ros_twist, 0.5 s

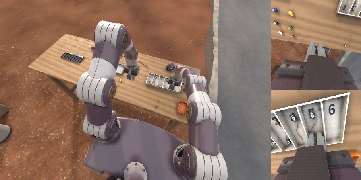R 587 -83 18, 0 0 -100, 2 -100 0, 12. L 446 220 183, -1 0 -100, 1 -100 0, 12. Camera 6 25 839, 47 18 -86, 36 -93 0

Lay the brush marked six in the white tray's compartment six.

right_twist: {linear: {x: -0.043, y: 0.028, z: 0.115}, angular: {x: 0.00, y: 0.00, z: 0.20}}
right_gripper: {position: 0.012}
left_twist: {linear: {x: 0.000, y: 0.000, z: 0.000}, angular: {x: 0.00, y: 0.00, z: 0.00}}
left_gripper: {position: 0.012}
